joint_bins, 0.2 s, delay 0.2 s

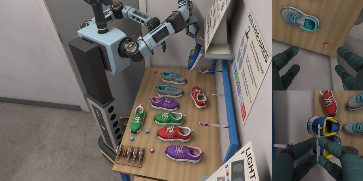R joints 118 30 -121 67 96 -103 -88, 562 -326 1158, -7 -46 -88, -45 80 -38, 0, tips 19 -6 131, 19 6 131, -19 7 130, -19 -6 130. L joints 107 -8 -101 83 -81 79 -135, 400 -132 1059, 15 0 -99, -70 70 -11, 66, tips 18 41 131, 19 -41 131, -19 -41 131, -19 41 131. Torso joints 768. Base. Camera -571 -944 1835, 48 56 -67, 68 -72 -12

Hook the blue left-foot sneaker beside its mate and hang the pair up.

124 126 127 115 124 130 117 0 128 128 128 128 128 128 128 128 128 128 128 128 128 128 128 128 128 128 128 150 128 128 128 128 128 128 128 128 128 128 128 128 128 128 128 128
